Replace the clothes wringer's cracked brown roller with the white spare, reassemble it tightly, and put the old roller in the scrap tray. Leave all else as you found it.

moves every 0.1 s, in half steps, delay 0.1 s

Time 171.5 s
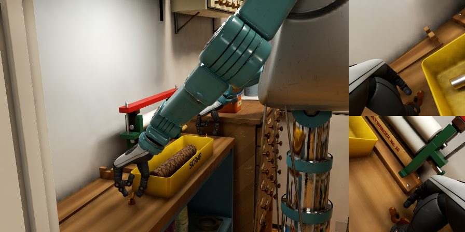C512 R530591588500600501401499512025t515519625i515573625m506543574e620513595 L470592452500600500599500485010t515471623i515435624m506457573e525503395

R499518498t501510498i502484497m500500498 L498516501t500502500
R500512500t500499500i500499500m501500500 L500512500
Rt500509499i500494499m500500499 L500508500
R500502500t500498501i499506502m500500501
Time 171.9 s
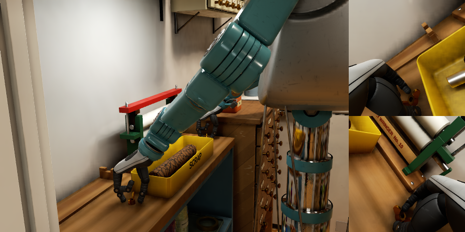C512 R530595588500600500401500511013t516526624i516563624m506543573e618515594 L470595452500600500599500486017t515476624i515431625m506457574e525505397

hold
Ri499505501
Rt499502500i499498500 Lt500497500i500502500
R498502501500498500500t500509500i500495500 Lt500491500i500508500
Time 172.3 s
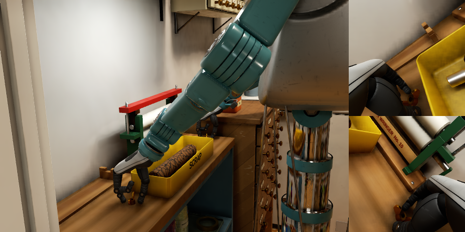C512 R530595588500600500401500511016t516525624i516567625m506543574e618515594 L470595452500600500599500486017t515476624i515431625m506457574e526505397

Rt500511500 L500502500500498500500t501493500i501508500
Rt500505500i501494500 Lt501496499i501506499m500500499
Rt500505500i501494500 Lt501492498i502509498m500500497
Rt500502499i500497499 Lt500490497i501510497
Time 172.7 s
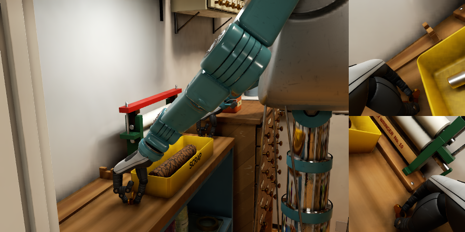C512 R530595588500600500401500510006t515533625i516563626m506543574e618515594 L470595452500600500599500487007t515469624i516438625m506457574e526506397

Rt500506498i500494498m500500499 Lt500491498m500500497
Rt501510496i501491496m500500497 Lm500500497
Rt501511497i502490497 Lt501495499i501505499m500500497
R502500499m500500497 L500500500t501494498i501506498m500500497
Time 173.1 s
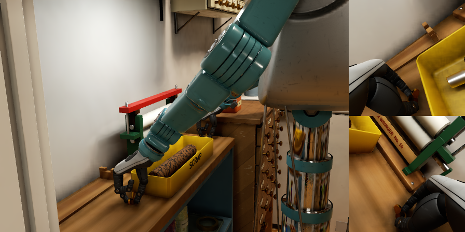C512 R530595588500600500401500510004t515534624i515561625m506544573e618515594 L470595452500600500599500487003t515466624i516440625m506456570e526506397

R502492499m500500497 L500492500t501492498i501507498m500500497
R500482500t501508498i501491498m500500497 L500478500t501493498m500500497
R498460501t500505499i500495499m500500497 L500448500t500497499i500503499m500500497e488468477
R498438501t500504499m500500497 L500422500t500498499i500502499m500499498
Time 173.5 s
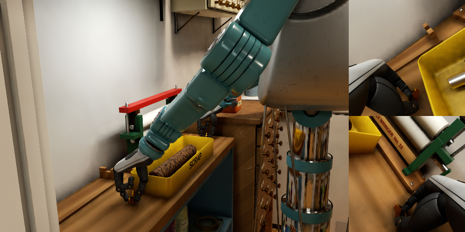C512 R530594588500600500401500510004t515534624i516561626m506544569e619514595 L470593452500600500599500487004t515466624i516440625m507456566e525505396

R500422500e512466533 L499408503t500497499m500499500
R500416500i501496498 L500404507t501496499i501504499
R497414499t501506498i501495498 L501402516t501495499i501505499
R492416498t500505499 L503406531500502500500t500494498i501507498m500500499
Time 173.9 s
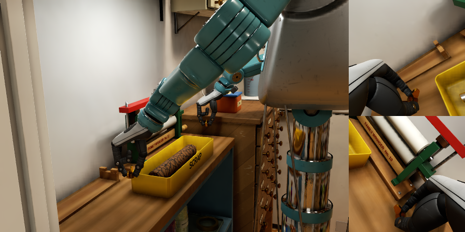C512 R530578588500600500401500511004t515533625i516561626m507544566e622508601 L470575453500600500599500487005t515467624i516439625m507455565e523495389

R487416499500502500500i500495499 L504412547500506500500t500493498i501508498m500500498
R482414497500506500500m500500501 L504418559499508498500t500492498
R477416498499510498500 L507424567499508498500t501494498i501506498
R473418498499512498500 L506428569500508500500t500497500i500503499e465502539
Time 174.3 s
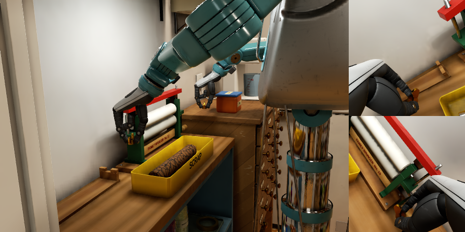C512 R527560587499600501401499512004t515533625i515561626m507544566e621502606 L471556462500600500599500483004t515466623i516440625m507455564e519491390

R469420496500510500500 L506430572500506500500t500498500i500502499m500500501
R467420497500510500500 L502430574500506500500m500500502
R460426500500510500500 L496438579502508499500t500496499i500503499m500501503
R447436503500510500500 L487448584
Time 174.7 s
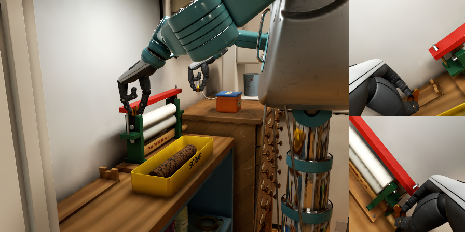C512 R521542587500600500402500521004t515534625i515561626m507544567e613501607 L472540477500600500598500478005t515467624i516439625m507455564e511492400

R432458512 L473468588500504500500
R424480518 L463486587
R431502518 L461502580i500504499
R446514513t501506498i501494498 L464512566t500495499i501505499e484502567
